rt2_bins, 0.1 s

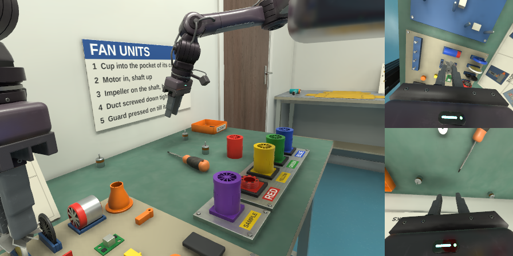R 518 -280 137, 34 0 -94, 0 100 0, 33. L 369 282 137, 0 0 -100, 100 0 0, 14. Base. Camera 113 383 281, 43 -87 -25, -90 -43 -4

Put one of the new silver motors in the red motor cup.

0 137 143 128 128 128 128 157 128 128 128 128 128 128 239 128 128 128
